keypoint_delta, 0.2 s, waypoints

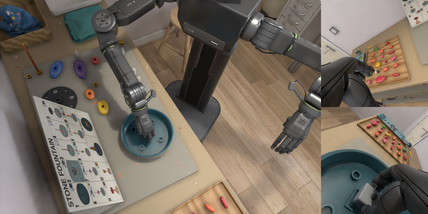R 17 999 421, 0 100 0, 44 0 -90, 30, tips 13 17 104, 20 60 105, 5 60 105, -8 35 47, -18 35 43. L 445 744 311, 0 100 0, 56 0 83, 81, tips 13 10 103, 18 -89 104, 3 -90 105, -11 -90 102, -24 -88 86. Base. Camera 1068, 6 88 48, 100 -7 0

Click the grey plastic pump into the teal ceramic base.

R499505501506501486492501512t503532488i498483495m500483494r500499501l500500500 L500500500500500500500500500 B500500500
